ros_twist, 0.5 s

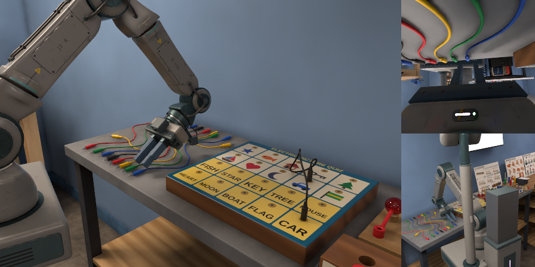R 386 11 855, -80 -18 -57, 22 -98 -1, 24. Base. Camera 96 -759 1222, 48 81 -34, 86 -51 0

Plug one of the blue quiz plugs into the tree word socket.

twist: {linear: {x: -0.009, y: -0.001, z: -0.037}, angular: {x: 0.00, y: 0.00, z: 0.02}}
gripper: {position: 0.024}
cmd_vel: {linear: {x: 0.000, y: 0.000}, angular: {z: 0.000}}
